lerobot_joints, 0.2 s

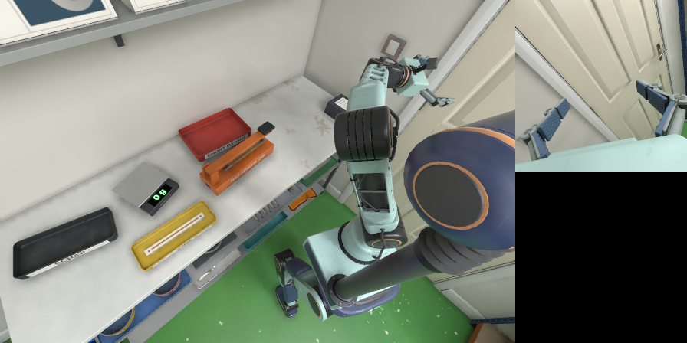R joints 113 -32 78 116 -58 48 -62, 351 -357 450, -10 -98 -19, -95 15 -27, 138. Torso joints 328. Base. Camera -80 452 873, 52 -23 -82, -32 -95 6
{"j1.pos": 112.8, "j2.pos": -31.7, "j3.pos": 77.8, "j4.pos": 116.4, "j5.pos": -57.6, "j6.pos": 47.9, "j7.pos": -61.9, "grip.pos": 100, "t1.pos": 328.0, "forward.pos": 0.0, "left.pos": 0.0, "turn_left.pos": 0.0}

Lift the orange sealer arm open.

{"j1.pos": 107.7, "j2.pos": -27.7, "j3.pos": 76.4, "j4.pos": 116.2, "j5.pos": -52.6, "j6.pos": 48.3, "j7.pos": -57.0, "grip.pos": 100, "t1.pos": 328.0, "forward.pos": -0.1, "left.pos": 0.0, "turn_left.pos": 0.0}
